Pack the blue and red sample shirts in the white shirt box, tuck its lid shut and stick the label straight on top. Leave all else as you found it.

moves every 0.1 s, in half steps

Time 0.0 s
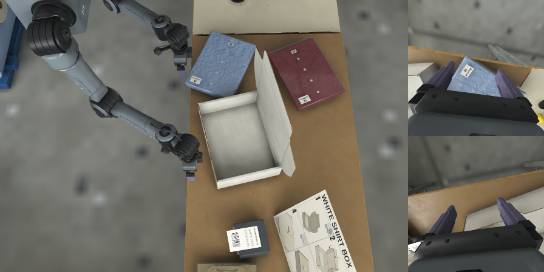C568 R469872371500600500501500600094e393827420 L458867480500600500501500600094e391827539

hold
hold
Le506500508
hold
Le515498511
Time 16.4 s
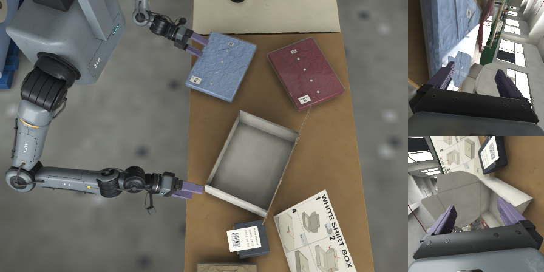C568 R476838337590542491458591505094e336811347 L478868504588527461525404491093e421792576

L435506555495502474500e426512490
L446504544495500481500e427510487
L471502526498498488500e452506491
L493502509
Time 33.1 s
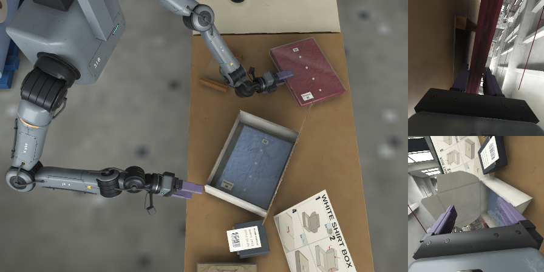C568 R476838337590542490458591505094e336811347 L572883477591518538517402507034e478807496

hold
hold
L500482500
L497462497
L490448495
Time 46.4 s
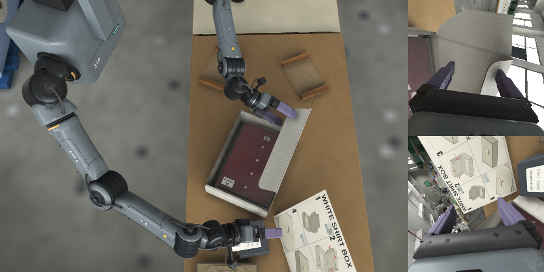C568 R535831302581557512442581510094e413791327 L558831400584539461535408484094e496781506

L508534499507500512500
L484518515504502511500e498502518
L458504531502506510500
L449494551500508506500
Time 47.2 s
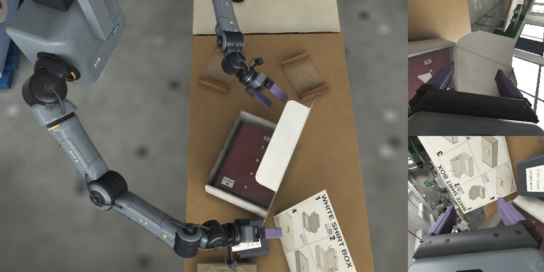C568 R535831302581557512442581510094e413790327 L549833419573548452542412477094e492778529

L553506572500520511500
L565502554499520509500
L572500533499520509500
L583494509499520509500
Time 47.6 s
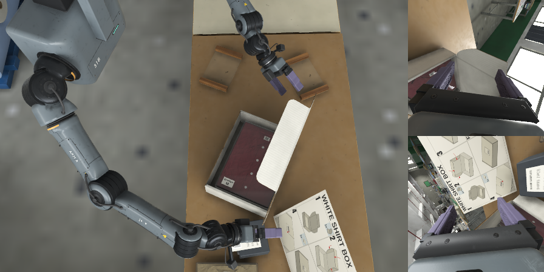C568 R535831302581557512442581510094e413791327 L566834431560553440545416469094e491772538

L591490491499518509500
L595488481499518509500
L593488475499518509500
L580490478501514508500
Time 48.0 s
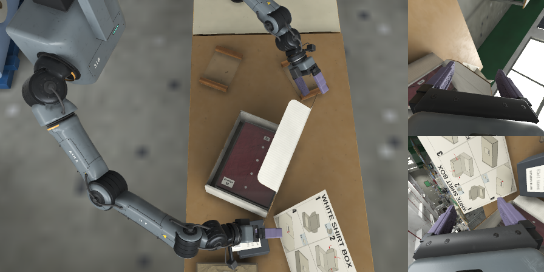C568 R535831302581557512442581510094e413791327 L584831427549556433545418464094e497769523

L561492486500510506500
L534496494
hold
hold
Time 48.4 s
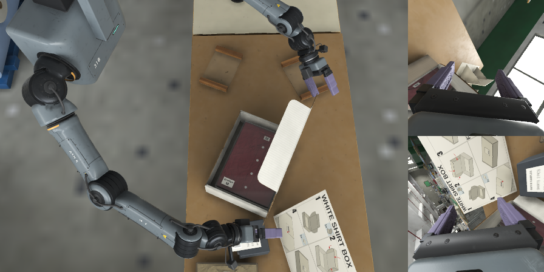C568 R535831302581557512441581510094e413791327 L592830425544557431546420462094e500768512

L501500502500500500500
hold
hold
R510506503 L503508490
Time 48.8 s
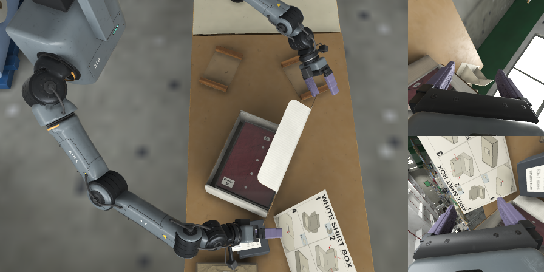C568 R535831302581557512442581510094e413791327 L592830425544557431546420462094e500768512

R521514505 L509516479
R533520507 L514522469
R535522508500502500500 L515522466
R528516517 L503518469
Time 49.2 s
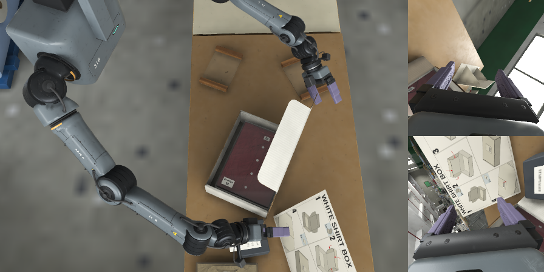C568 R541835303581557512442581510094e420788330 L595834419543557431546420462094e499770500

R511510524 L489510476
R489506528 L473506491
R475502529 L462502502
R473502536 L454502498e500498556
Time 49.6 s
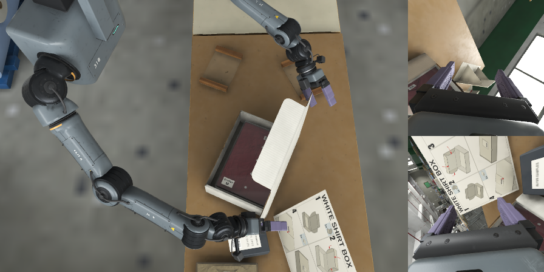C568 R539836309581558511441580510094e416793331 L589836417544558432546420462094e499771505

R481502546 L453502484e498498539
R500498558 L455500461
R517496568 L457498443
R521498562506500498500e507524529 L465498443
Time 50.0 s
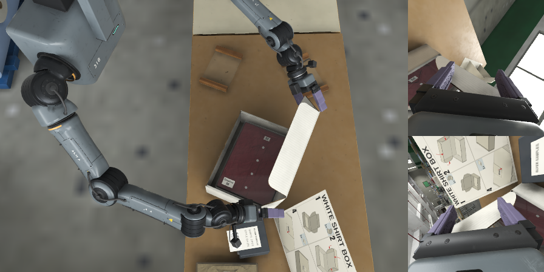C568 R539835319581558511441580509094e411798332 L581835411544558431545420461094e499771509

R517496558 L469494447
R516496547 L472496455
R510498537501500497495 L478498465497500499495
R495504532500498494500 L474500482494502496500
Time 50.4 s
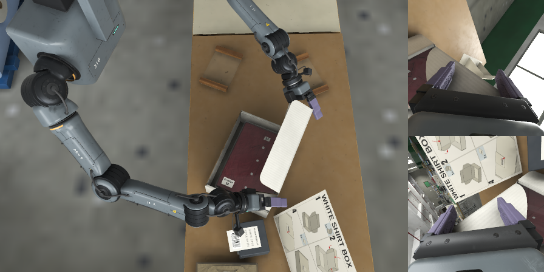C568 R541834327581557511442581509094e412801336 L576835404544557431545419461094e499771507

R480512531499496487487 L466506500492504490487
R463514527495494481500 L455514511489506483500
R456518530491490476487 L447518514487510477490
R454524530490490474500 L446522516486510475500
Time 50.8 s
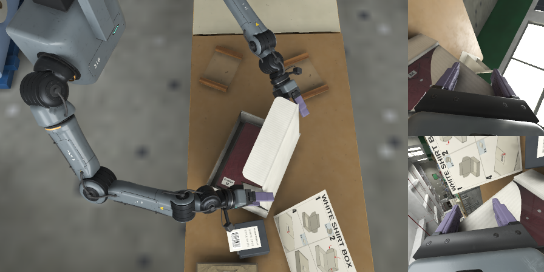C568 R533838332588546512454589501073e399809336 L568837408548546425530411465073e496776517

R456526530489490472492 L447526514486510475492
R457532529486490475500 L449532513488510475500
R460538530485492478492 L450538510493508475492
R462544529486492480500 L452542510495508474500e481534505
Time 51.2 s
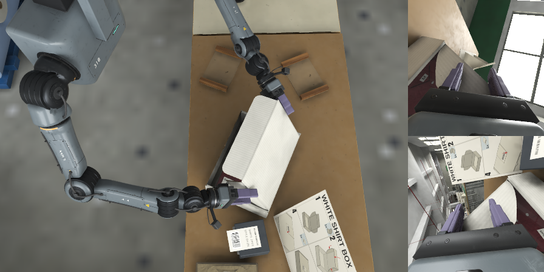C568 R523844335595530512471595489058e385815339 L559844412552531420511405470058e491784525

R465546531486492480492 L453544507495508474492
R470548528483492483500 L459546505497508475500
R476550526481494484495 L463548503498508477495
R481548522484494485500 L470546499498506477500
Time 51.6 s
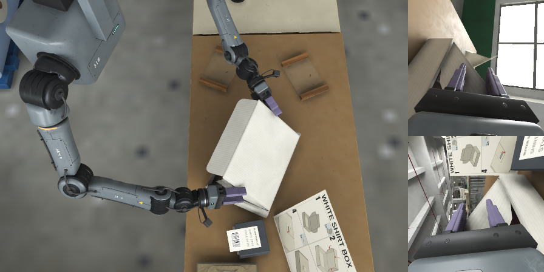C568 R516853339597519513484596476046e377818343 L551854415553520418492404472046e486792525

R484546521486494486496 L476544498499504479497
R489538517487496488500 L480536497498504484500
R493528515490498491500 L483526496499504487500
R496516512496498495500 L489514493499504492500
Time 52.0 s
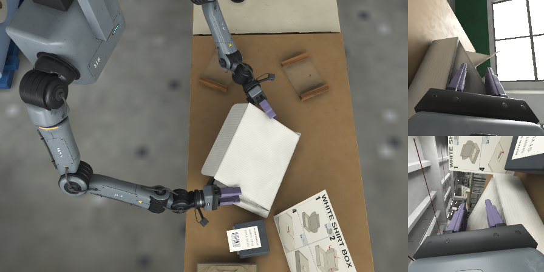C568 R513860341598513513492594467043e376820346 L548860416554513417480406472043e482799521

R502506510499498498500 L493506494
hold
hold
R494498496502498499504 L499500496
R483494483503500501508 L500500500
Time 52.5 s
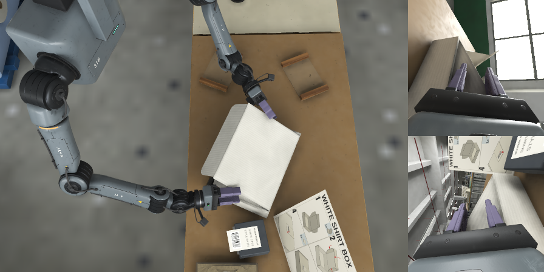C568 R513861340598512514493594467042e376820346 L548861416553512416479406473043e482800520

R469490480505506507500 L501502504499500503500
R461486483507512512511 L502504506499500503507
R460484496511518517500e444504510 L502508506500500504500
R460480509514524520500 L501510504498498507512
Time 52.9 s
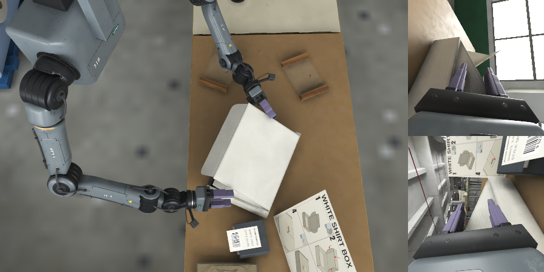C568 R505857337598521506482595473053e366819345 L549861417553513416481405474047e482800520

R458480514515526522500 L501510502498498507500
R457480512515526522503 L501510497498500507505
R459480511515526522500 L503510497498500507500
R460482513516526524500 L501510497500498504503
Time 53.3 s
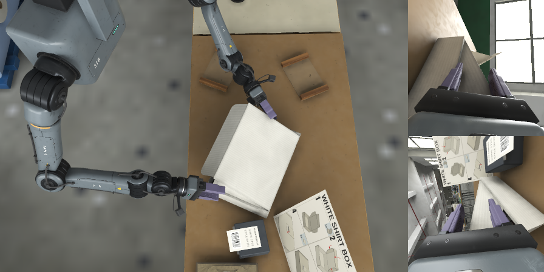C568 R496853340592537490462592490056e355820350 L549863417553515416487404475060e481801520

R458482514516526524500 L500510500500498504500
R456482514514526525503 L500508500500500504500
R456480514513526523500 L497508499
R459482516515526522500 L497506499
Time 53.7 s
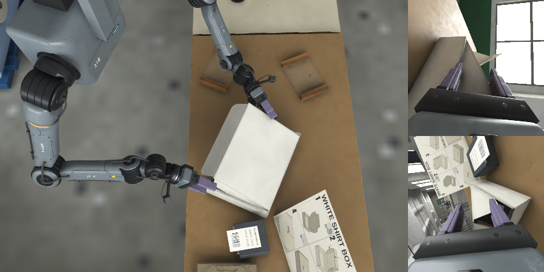C568 R486849344581555478446583509059e351821354 L549864417553515417489404476063e481801519

R465484520513524523500
R473484530512522519503
R491486544510516515500
R510490560507512512500
